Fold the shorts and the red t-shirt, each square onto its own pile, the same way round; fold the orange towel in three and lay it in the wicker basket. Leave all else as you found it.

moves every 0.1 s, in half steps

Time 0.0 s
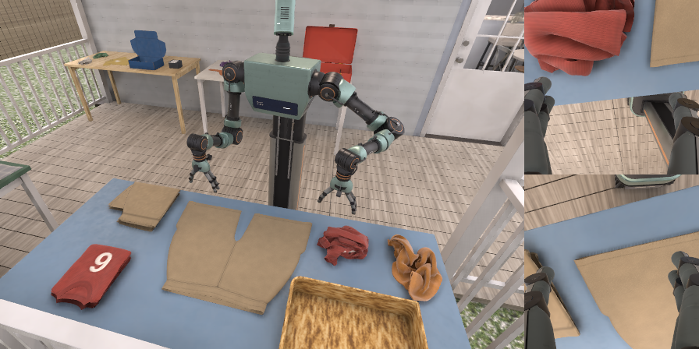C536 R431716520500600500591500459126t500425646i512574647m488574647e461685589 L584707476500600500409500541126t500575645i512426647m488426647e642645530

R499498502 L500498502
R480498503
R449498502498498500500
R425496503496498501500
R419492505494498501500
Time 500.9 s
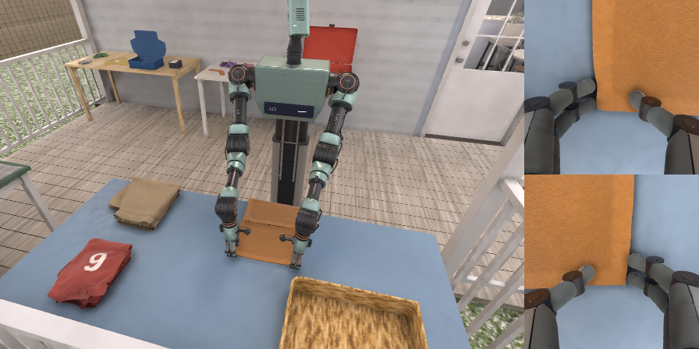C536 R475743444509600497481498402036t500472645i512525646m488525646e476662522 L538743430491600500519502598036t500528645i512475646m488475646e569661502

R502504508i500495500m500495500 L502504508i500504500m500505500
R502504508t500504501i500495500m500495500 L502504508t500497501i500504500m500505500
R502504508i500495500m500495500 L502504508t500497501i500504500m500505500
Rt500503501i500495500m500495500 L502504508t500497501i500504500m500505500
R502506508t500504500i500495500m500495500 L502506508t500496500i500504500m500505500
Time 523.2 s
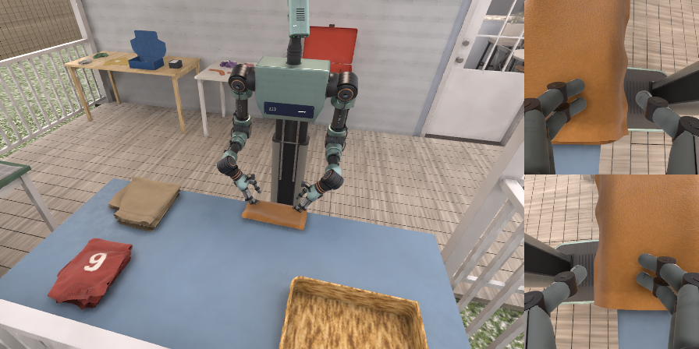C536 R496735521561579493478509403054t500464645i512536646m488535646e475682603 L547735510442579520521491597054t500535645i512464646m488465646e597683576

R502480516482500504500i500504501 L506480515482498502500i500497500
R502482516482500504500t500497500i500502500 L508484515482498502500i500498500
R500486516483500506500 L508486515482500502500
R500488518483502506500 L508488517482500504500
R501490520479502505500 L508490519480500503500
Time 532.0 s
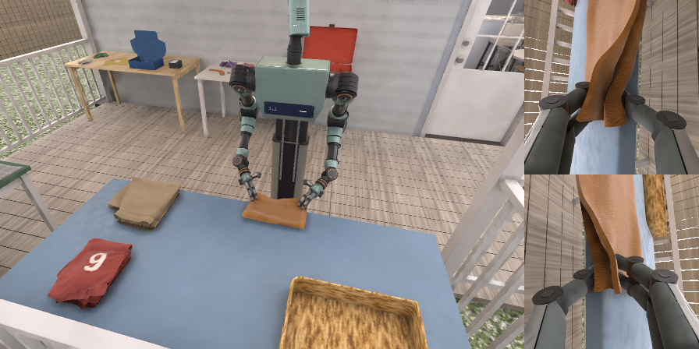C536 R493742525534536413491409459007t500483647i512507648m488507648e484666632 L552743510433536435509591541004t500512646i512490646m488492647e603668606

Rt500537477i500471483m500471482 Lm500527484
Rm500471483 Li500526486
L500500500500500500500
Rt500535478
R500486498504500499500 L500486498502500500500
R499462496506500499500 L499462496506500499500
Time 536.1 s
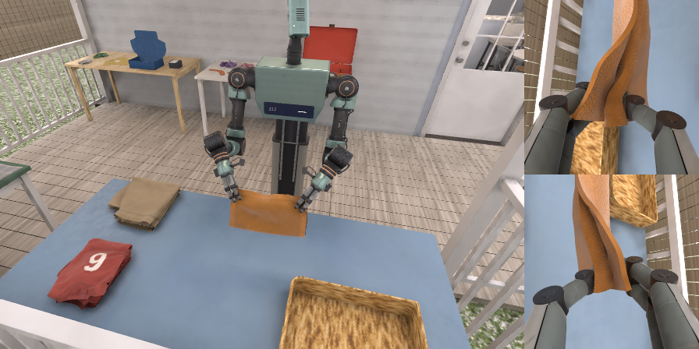C536 R478678452538566436484436425004t500485646i512506647m488506647e468682557 L538679439440567456516564575003t500512646i512491646m488493646e586682532

R485488438504500499500 L485488438504500499500
R485490436 L485490436
R485490436504502499500 L484492434504500499500
R489492453 L491494453
R497494480 L497494480
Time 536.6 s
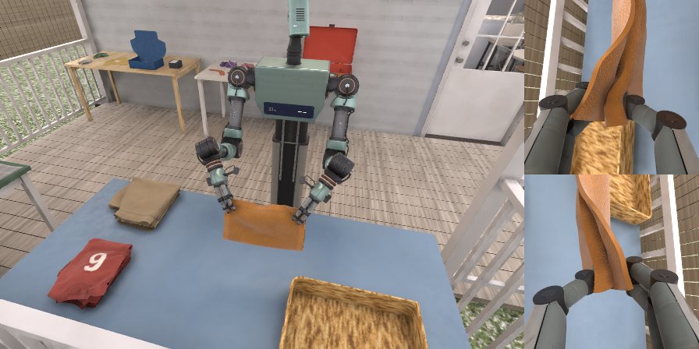C536 R474677436538568438483439423004t500485646i512506647m488506647e466676542 L534677423440568459517561577003t500512646i512491646m488493646e583676517

hold
hold
hold
hold
hold
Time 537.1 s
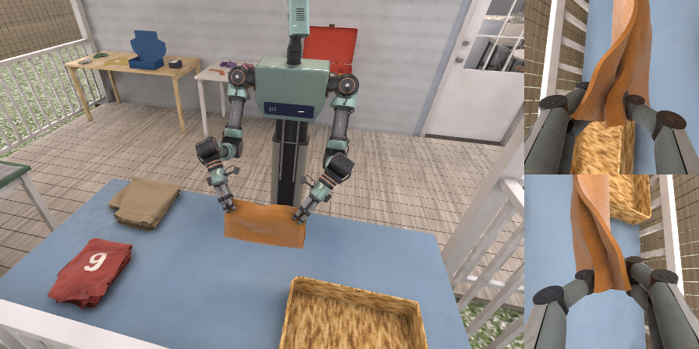C536 R474676437538568437483438423004t500485646i512506647m488506647e466676541 L534677424440568458516562577003t500512646i512491646m488493646e583676517

L500500502
L501498504
hold
hold
hold
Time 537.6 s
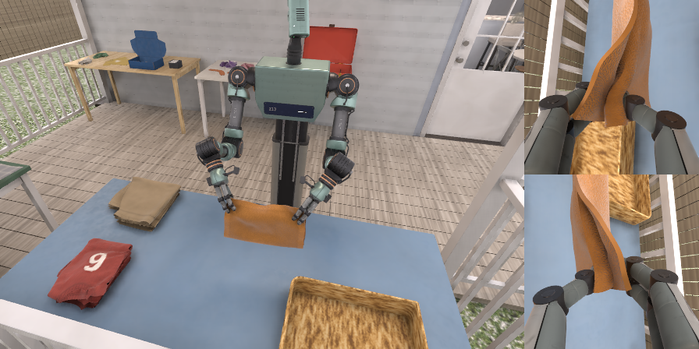C536 R474676436538568437483438423004t500485646i512506647m488506647e466676541 L534677424440568458516562577003t500512646i512491646m488493646e583676517

hold
hold
hold
hold
hold
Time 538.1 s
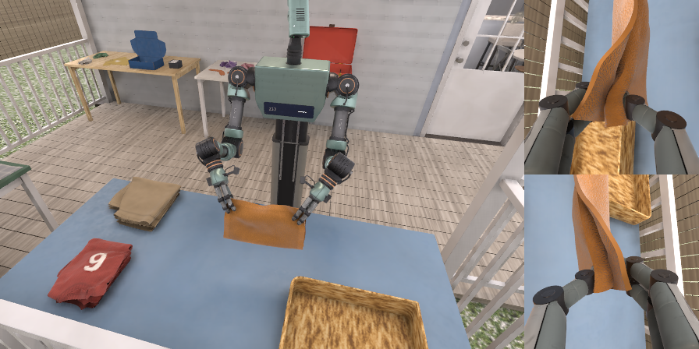C536 R474677436538568437483438423004t500485646i512506647m488506647e466676541 L534677424440568458516562577003t500512646i512491646m488493646e583676517

hold
hold
hold
hold
hold
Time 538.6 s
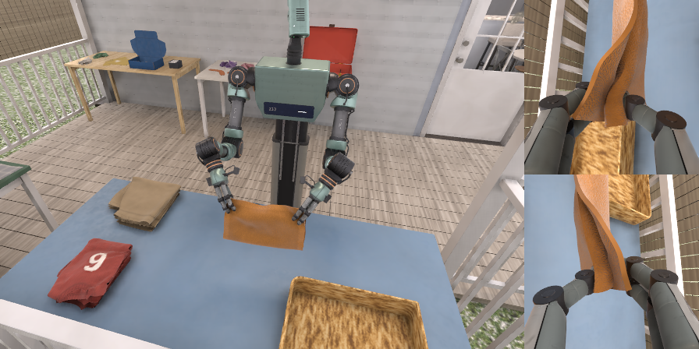C536 R474677436538568437483438423004t500485646i512506647m488506647e466676541 L534677424440568458516562577003t500512646i512491646m488493646e583676517

hold
hold
hold
hold
hold
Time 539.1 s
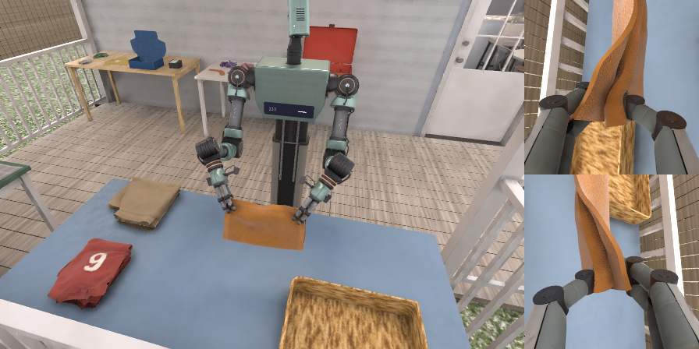C536 R474677436538568437483438423004t500485646i512506647m488506647e466676541 L534677424440568458516562577003t500512646i512491646m488493646e583676517

hold
hold
hold
hold
hold
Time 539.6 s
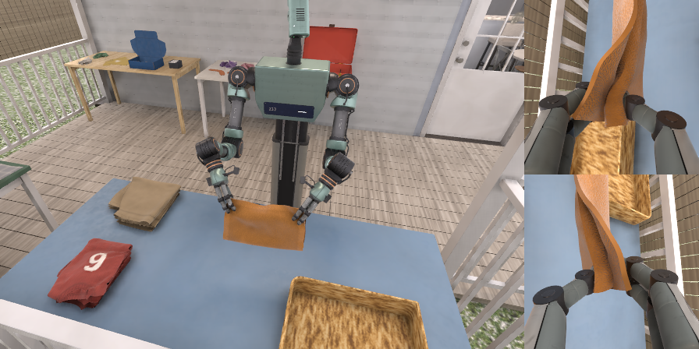C536 R474677436538568437483438423004t500485646i512506647m488506647e466676541 L534677424440568458516562577003t500512646i512491646m488493646e583676517

hold
hold
hold
B501502500
B505506500
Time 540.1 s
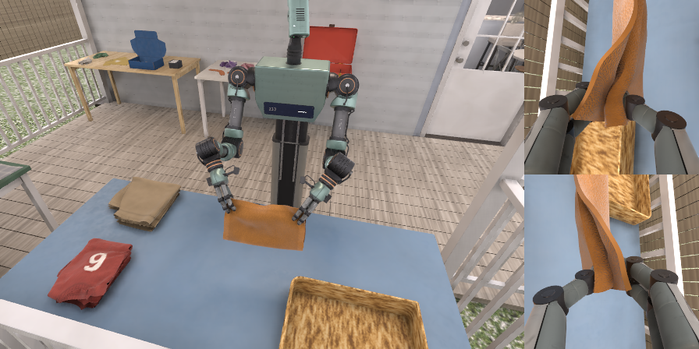C536 R475676436538568437483438423004t500485646i512506647m488506647e466676541 L534677424440568458516562577003t500512646i512491646m488493646e584676517

R500498502 B511513500
B518521500
B524529499
B528535499
B532540499
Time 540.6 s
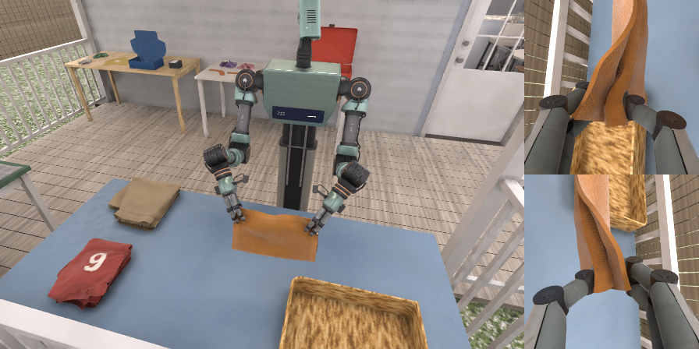C536 R485677422538568437483438423004t500485646i512506647m488506647e476676529 L545677409440568458517562577003t500512646i512491646m488493646e593676504

B536545500
L501496506 B540550499
B542552499
B544554499
B546556500
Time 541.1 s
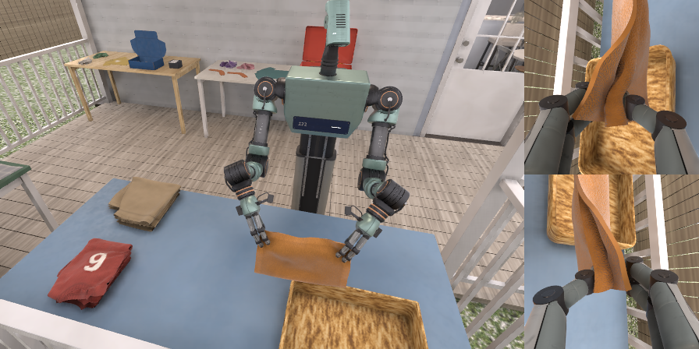C536 R507677396538568437483438423004t500485646i512506647m488506647e497676503 L567677383440568458517562577003t500512646i512491646m488493646e614676478

B545555499
B544554499
B543553499
B540550499
B537547499
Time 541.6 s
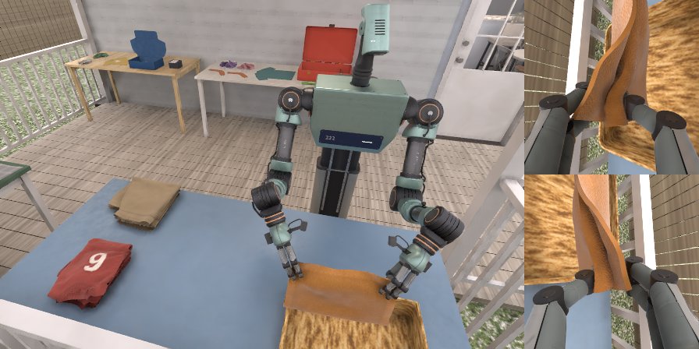C536 R529677368537568437483438423004t500485646i512506647m488506647e520676475 L589677355440568459517562577003t500512646i512491646m488493646e637676450

B534542499
B531538500
B525530500
B520524500
B514517499
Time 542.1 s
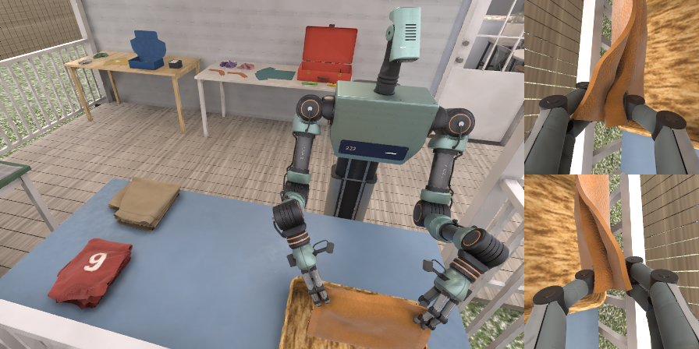C536 R543677350537568437483438423004t500485646i512506647m488506647e535676457 L603677337439568459517562577003t500512646i512491646m488493646e652676432

B508511500
R497498505
hold
hold
hold
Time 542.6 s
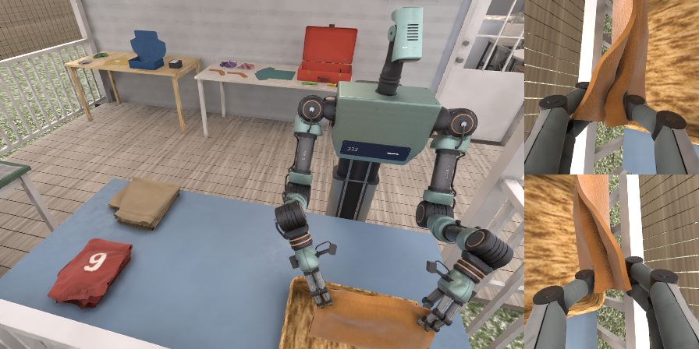C536 R544677350537568437483438423004t500485646i512506647m488506647e537676455 L604677337440568459517562577003t500512646i512491646m488493646e654676429

hold
hold
hold
hold
hold
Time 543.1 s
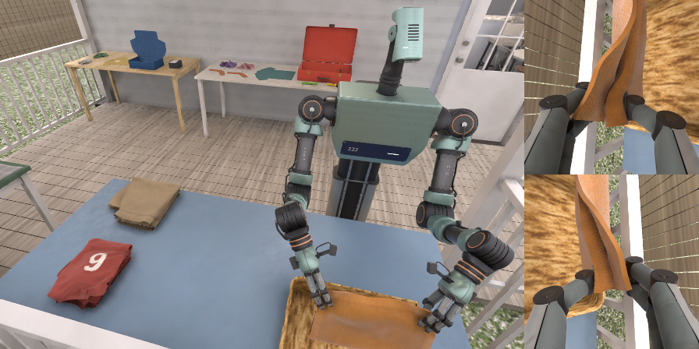C536 R544677349537568437483438423004t500485646i512506647m488506647e537676454 L604677336440568459517562577003t500512646i512491646m488493646e654676429

hold
hold
R497512495502502501500 L496512493
R493528487503506503500 L492526481501500498500
R490536482503506505500 L488532476
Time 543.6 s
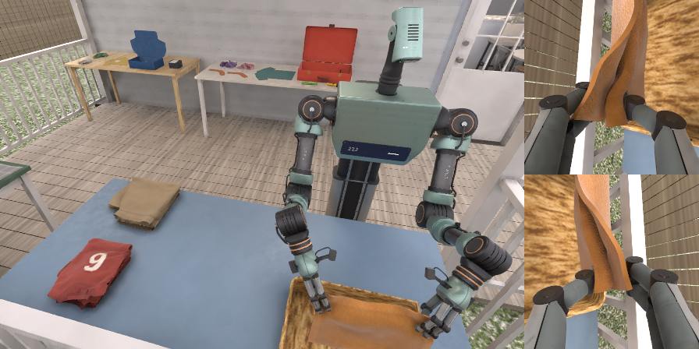C536 R543681347535569437482439423004t500485646i512506647m488506647e537676454 L603681334440569459518561577003t500512646i512491646m488494646e653675428

R490534482503506505500 L489530478501502498500
R488532484503506503500 L489530478
R490532486503506503500 L489532480500500498500
R493534487503506503500 L492532483499500496500
R495536489503506503500 L492534485501500496500
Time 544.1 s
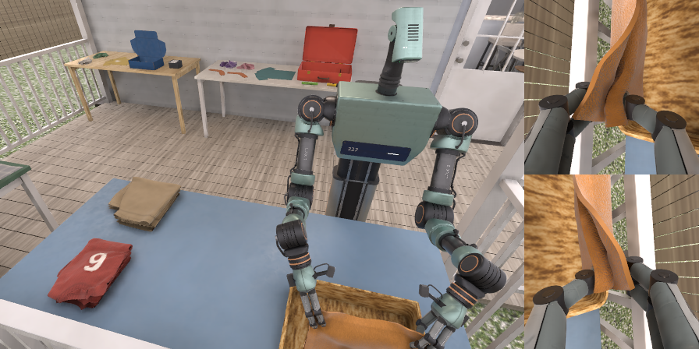C536 R540690343529572437480440422004t500485646i512506647m488506647e539675453 L600690328441571460520560577003t500512646i512491646m488494646e651673426

R496538491503504505500 L495536487501498498500
R498538492503504505500 L498538490501498498500
R498538492 L498538492501498496500
R499540494503504503500 L499538494501498496500
R499538496503504503500 L499538496501498498500
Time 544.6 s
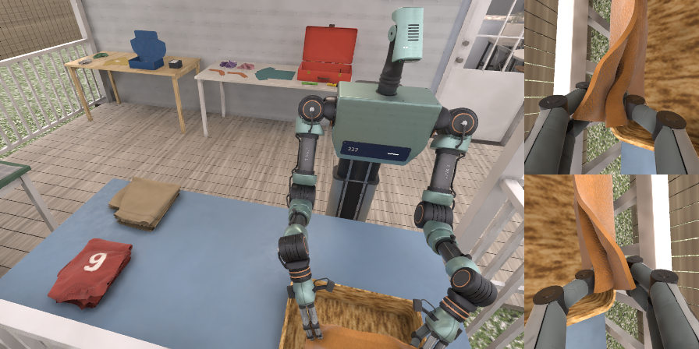C536 R540701340524574438480441422004t500485646i512506647m488506647e541675453 L599701325444573460520559578003t500512646i512491646m488494646e650673425

R500538498503504503500 L500540498501498498500
R500538502503502503500 L500540500501498498500
R501538504503502503500 L501538504501498498500
R502536510503502503500 L502538510501498498500
R505534519504502501500 L504534518501498498500
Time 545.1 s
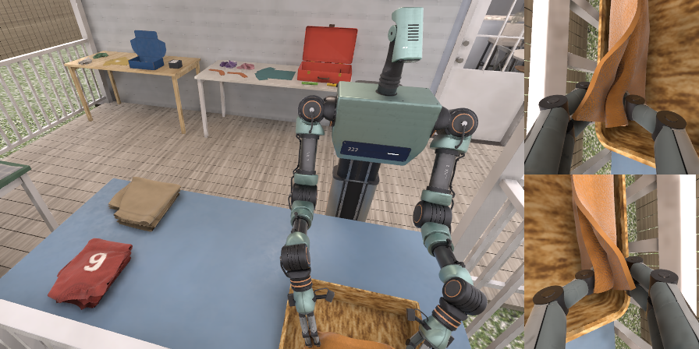C536 R540712341521577439480443421004t500485646i512506646m488506647e543676454 L599712325446574460520557579003t500512646i512491646m488494646e649673426

R506532525504502501500 L507534523501498498500
R506532527 L508532527501498498500
R508530527502502501500 L509532529503498497500
R507530529504502501500 L507530529503498497500
R507528529 L507528529503500497500
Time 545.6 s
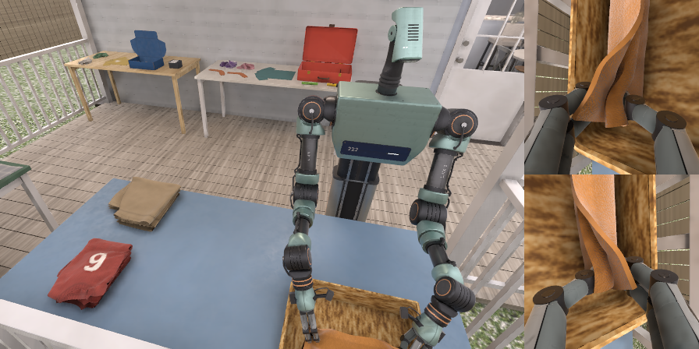C536 R541721347520579441480445419004t500485646i512505646m488506647e545679459 L601721332448576461520555581003t500512646i512491646m488494646e650677432

R507528529504502501500 L507528529503500497500
R509528531 L509528529503498497500
R509528531504502499500 L509530531503498497500
R507528531504500499500 L509528531
R507526531 L507526531501500498500
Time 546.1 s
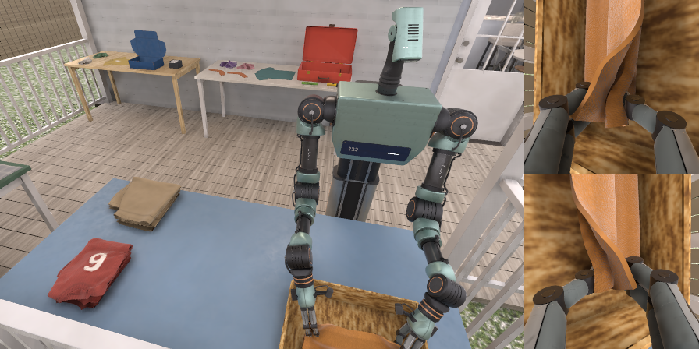C536 R543728354519580443479447418004t500485646i512505646m488506647e548681466 L603728339450578462521553582003t500512646i512491645m488494646e651680439

R507526531502500500500 L508526533
R507526531 L508526533501498498500
R507526531502500500500 L510526533
R507526531 L507524529501498498500
R505514521 L505516519
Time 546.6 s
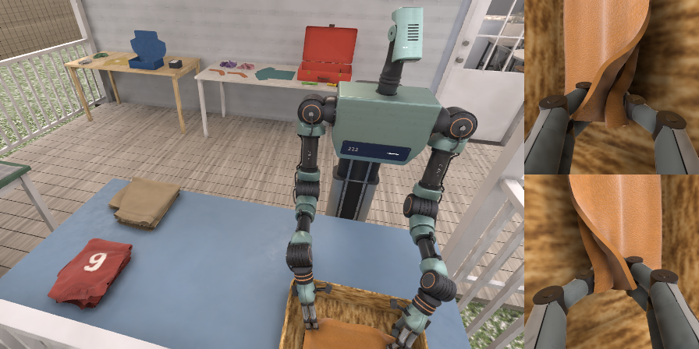C536 R545736363520581444479448417004t500485646i512505646m488506647e549684473 L605736347452579462521552583003t500512646i512491645m488494646e652682446

R502504510 L502504510502500500500
hold
R500500500
hold
hold
R501496504
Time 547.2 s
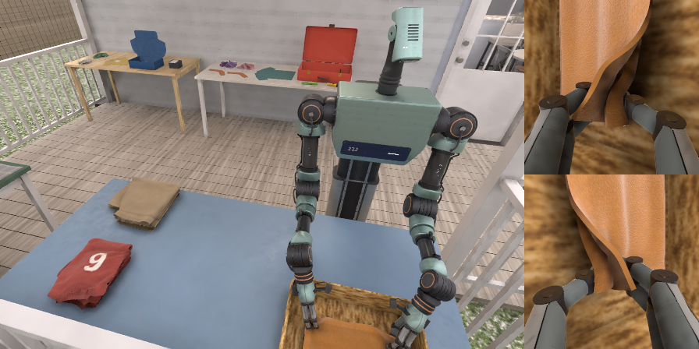C536 R545736363520581444479448417004t500485646i512505646m488506647e550684473 L605736348452580463521551583003t500512646i512491645m488494646e652682447

hold
R501498504
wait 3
Rt500532481i500477487m500476486 Lt500469481i500522489m500522488
Rt500517491i500492495m500492494 Lt500485491i500508496m500507495
Rt500499498i500510499m500510499 Lt500504498i500492500m500490500
Rt500492500i500517500m500516500 Lt500511500i500487501m500484501
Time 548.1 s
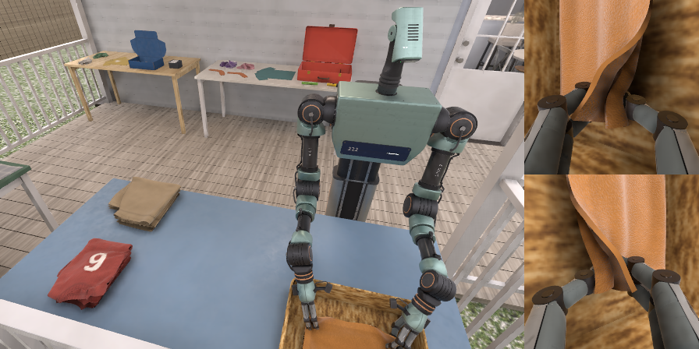C536 R546736363520581444479448417007t500484645i512508646m488509646e550684474 L605736348452580463521551583006t500513645i512489645m488492645e652682447

Rt500491500i500517500m500517500 Lt500513500i500486501m500483501
Rt500491500i500514500m500514500 L500496502t500512501i500489501
Rt500496500i500505500m500505500 Lt500504500i500496500m500496500
Rt500500501i500500501m500500501
Rt500502500m500498500 Lt500498500i500502500
Ri500498500m500498500 Lt500498500m500501500
hold
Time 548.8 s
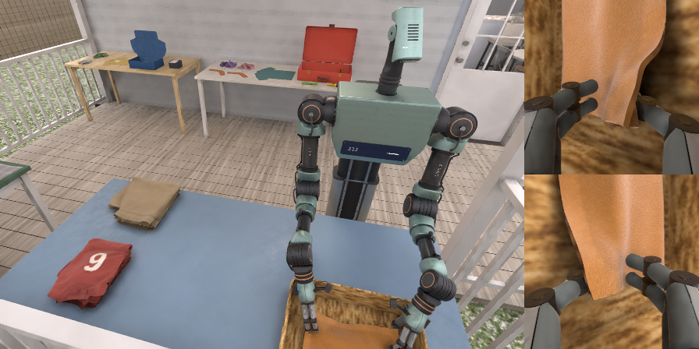C536 R545736363520581445479448417029t500476645i512523646m488523647e550684474 L605736348452580463521551583029t500524645i512478646m488477646e652682447

hold
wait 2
R500494516510500500500 L508494515507500496500
R501488529520502497500 L512488526517500494500
R502482534524502496500 L516484531523498493500
R502482533524500496500 L515482529523498493500
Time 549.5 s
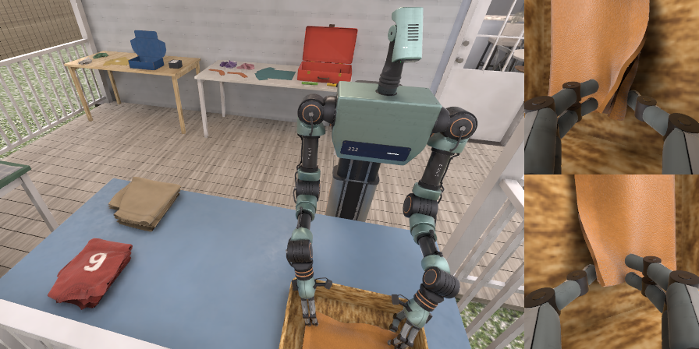C536 R546734369521587455477460411029t500477645i512523646m488523647e550684473 L607734353456585473522540589029t500524645i512478646m488477646e652682447

R501478531523500494500 L515478527523500493500
R498474527521500495500 L514472523521500493500
R499470521515500494500 L510468516518500496500
R499466515509500496500 L509466510510502500500
R498462511505498495500 L508464508507502503500
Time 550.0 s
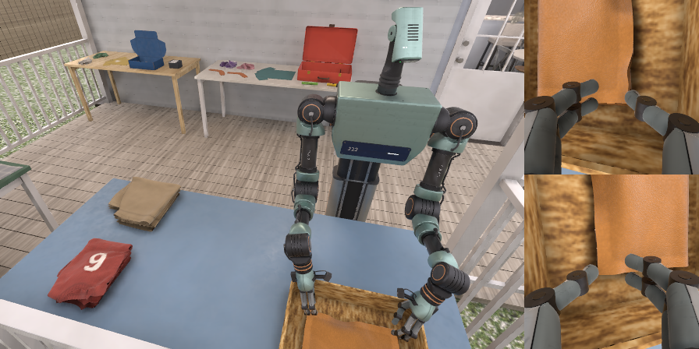C536 R545727375525592468476474406029t500477645i512523646m488523647e548683471 L610727358459590486524526594029t500524645i512478646m488477646e652682444

R498460509503498495500 L508462508
R496462509501498496500 L508462506503502503500
R496462507499498496500 L507462504501502504500
R496464507495498497500 L507462504497502507500
R496462507493498496500 L507462504496502507500
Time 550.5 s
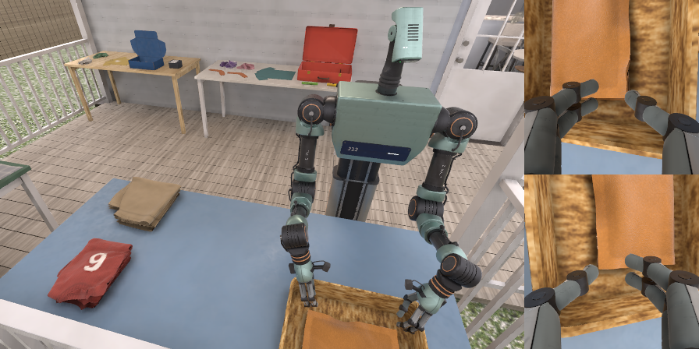C536 R544717376528590467477474406029t500477645i512523646m488523647e545683471 L612717359455588487524526593029t500524645i512478646m488477646e655682443

R494462510493498496500 L510464506496502507500
R492462508492498494500 L511462504496502507500
R494464508490498494500 L509462504496502507500
R494464508491498496500 L509464504496500507500
R494462508493498496500 L509464504496500507500
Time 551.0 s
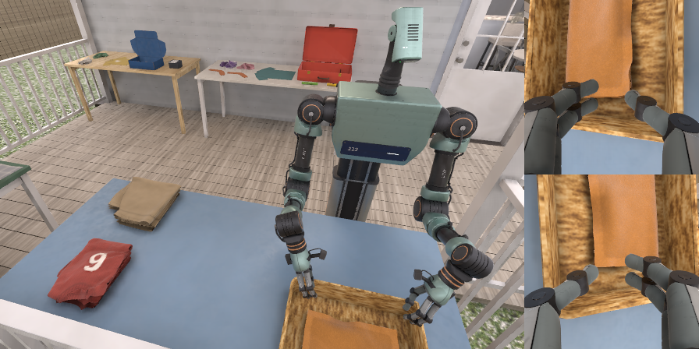C536 R543708378533586461477468408029t500477645i512523646m488523647e539683474 L614708359449585484523532592029t500524645i512478646m488477646e660682443

R494464510493498496500 L509466504495502505500
R496476507 L507476503497502505500
hold
hold
hold
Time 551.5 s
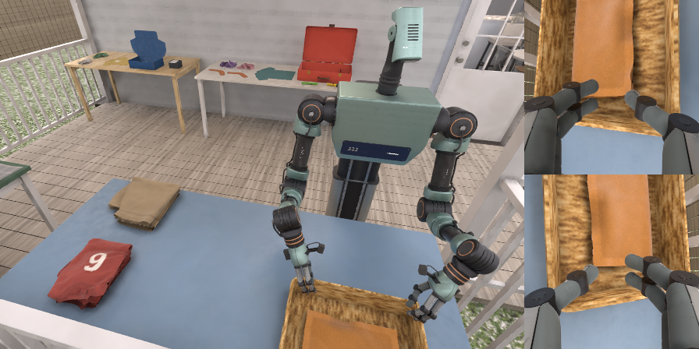C536 R542704378535585460477466409029t500477645i512523646m488523647e536683475 L615704359447583483523534591029t500524645i512478646m488477646e663682443

hold
R501486506498500499500t500495500i500505500m500504500 L504484507498500500500t500505500i500495500m500496500
R503474512495500497500t500487500i500513500m500513500 L509472510497500503500t500513500i500487500m500487500
R504468516495498497500t500479500i500521500m500521500 L511468512497502503500t500521500i500479500m500479500
R504468516495498497500t500474500i500526500m500526500 L510468514497502503500t500526500i500474500m500474500
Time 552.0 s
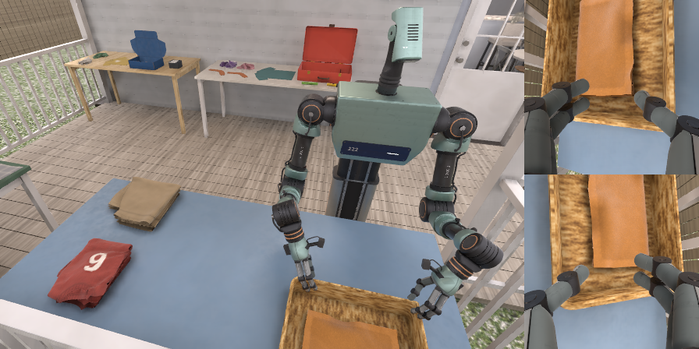C536 R542699380536583458477464410058t500462646i512537647m488537647e534683477 L617699361446582481523536590058t500538646i512464647m488463647e665682443

R503468514495498497500t500473500i500528500m500528500 L509468512497502503500t500527500i500472500m500472500
R501468512t500472500i500525500m500528500 L509468512t500529500i500472500m500472500
R501468514497498497500t500476499i500524499m500520500 L509468512499500504500t500525499i500480500m500480500
R503468514495498497500t500483499m500515499 L509468512497500505500t500515500i500486500m500486500
R503468514495498497500m500508499 L511470512497502505500t500507499i500491499m500492499
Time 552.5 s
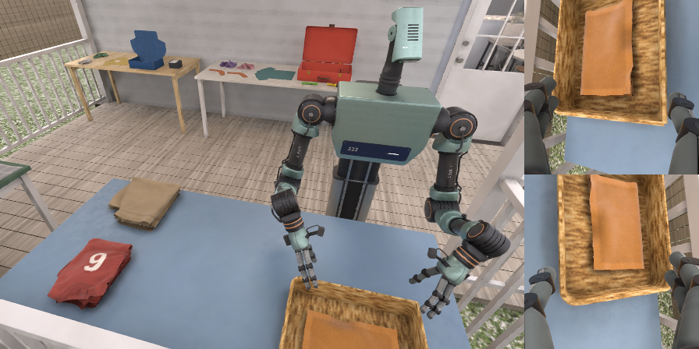C536 R543691383539580455478461411126t500425645i512572646m488571647e530683478 L619691364443580480523539589126t500574646i512429647m488429647e670682443

R503468514495498497500i500503500 L511468512497502503500
R503468514495498497500t500500501 L511468512497502503500
R501470514495498497500t500501500 L509468512
R501468514495498497500 L509468512499500504500m500499500
R501470514497498497500 L509468510497502505500
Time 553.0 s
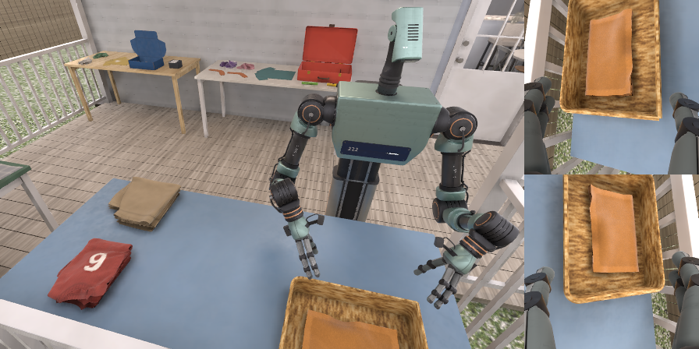C536 R543683386542577452478458412126t500425645i512574646m488574646e524682481 L621683366440577479522541588126t500576645i512426646m488426646e677681442

R502480510 L506480509
hold
hold
hold
hold
hold
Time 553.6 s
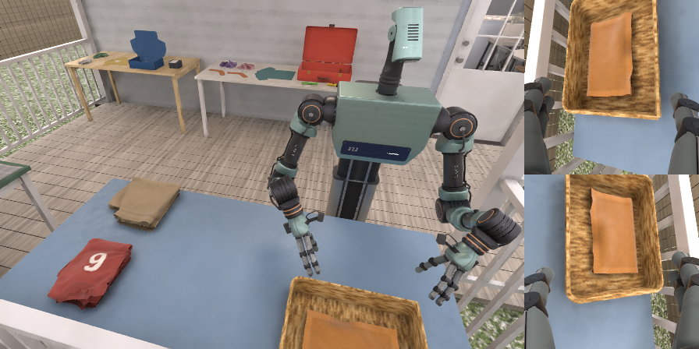C536 R543682387542577453478458412126t500425645i512574646m488574646e522681481 L622681367440577479523542588126t500576645i512426646m488426646e679680442

B494499500
B485498499
B473497499
B462497498
B453496498
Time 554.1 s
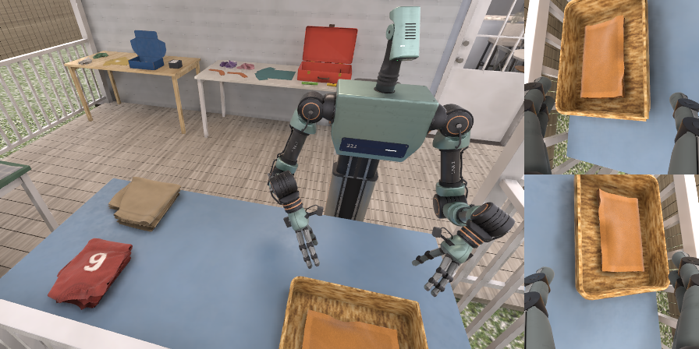C536 R544682396542577453478458412126t500425645i512574646m488574646e523681491 L622682376440577479523542588126t500576645i512426646m488426646e680680452

B444495497
B439494497
B434494497
B432493497
B432493496
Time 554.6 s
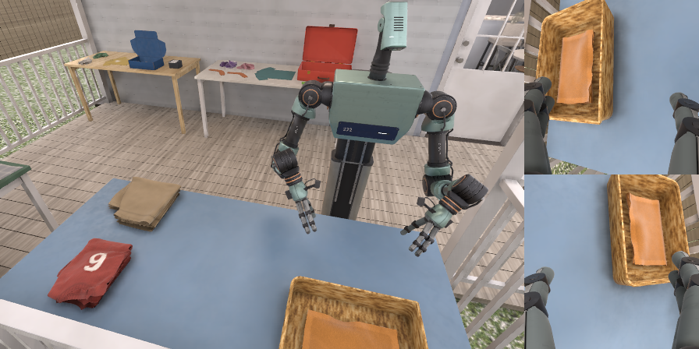C536 R547682430542577452477458412126t500425645i512574646m488574646e527681524 L625681409439577479524542587126t500576645i512426646m488426646e684680483

B433494496
B435494497
B440494497
B447495497
B456496498
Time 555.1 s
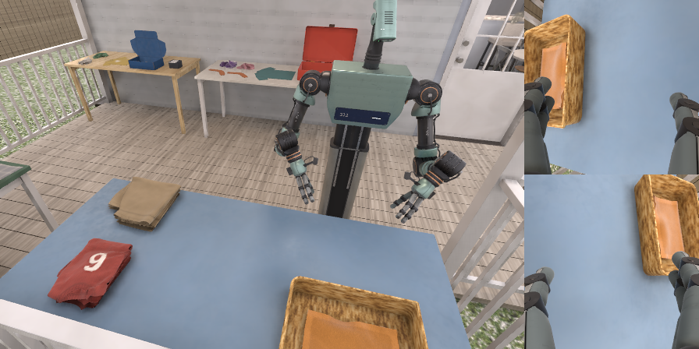C536 R550681464541577451476458413126t500425645i512574646m488574646e531681557 L628681442439577480525543587126t500576645i512426646m488426646e687680515

R501500496500500500500 B464497499
R501500496 B475497499
B486499499
hold
hold
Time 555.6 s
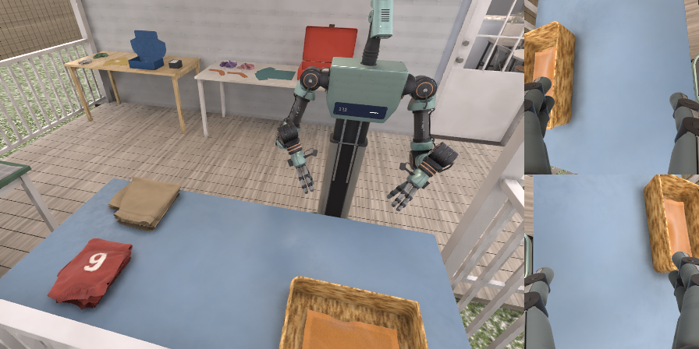C536 R552681476541577451475457413126t500425645i512574646m488574646e533681570 L629681454439577480525543587126t500576645i512426646m488426646e689680526

hold
hold
hold
hold
hold
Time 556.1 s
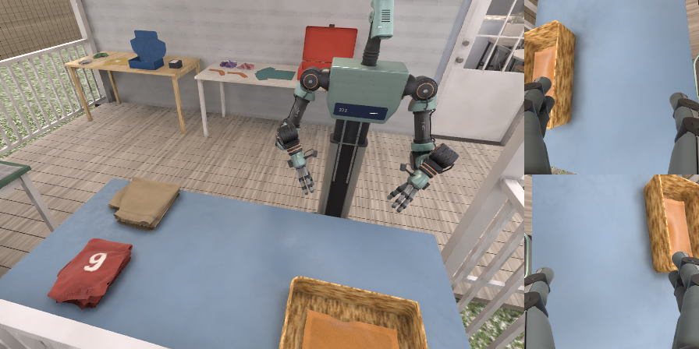C536 R552682475541577451475458413126t500425645i512574646m488574646e533681570 L629681453439577480525542587126t500576645i512426646m488426646e689680526

hold
hold
hold
hold
hold
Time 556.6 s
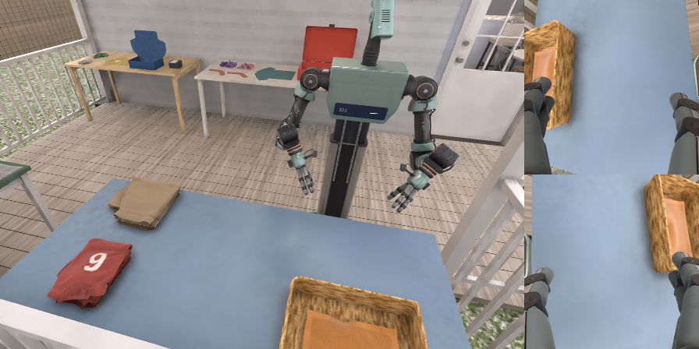C536 R552682475541577451475458413126t500425645i512574646m488574646e533681569 L629681453439577480525542587126t500576645i512426646m488426646e689680526

hold
hold
hold
hold
hold
